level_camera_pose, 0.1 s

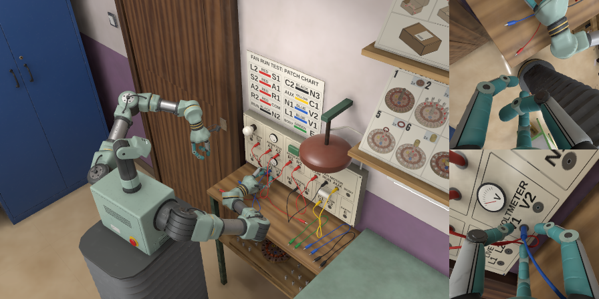R 100 1461 1600, 74 1 68, -1 100 -1, 41, tips 0 -29 147, 25 14 147, -25 14 146. L -179 1323 1595, 18 97 -18, 66 -26 -70, 29, tips 0 -29 103, 17 -10 147, -17 -10 147. Base. Camera 1551, -4 63 78, 100 7 0
R525865650574501568499600499041t500500500i500500500m500500500 L455831649518597482566474430029t500500500i500500500m500500500 B500500500

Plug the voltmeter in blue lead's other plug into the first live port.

R520864645573501568500600499040 L457831645518597481565474429029i501500500m499500499
